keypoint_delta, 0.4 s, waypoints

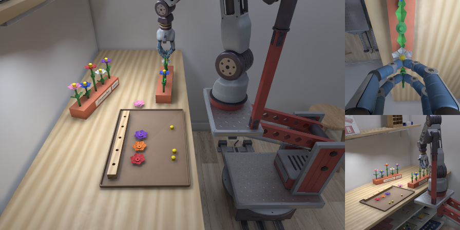R -29 502 1208, 1 98 18, -100 0 4, 0, tips 18 -7 147, 18 9 147, -18 8 147, -18 -7 147. Base. Camera 658, 1 60 80, 100 -1 0

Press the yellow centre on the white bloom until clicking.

R500511500t500508497i500489496m500489496r500511496 B500500500
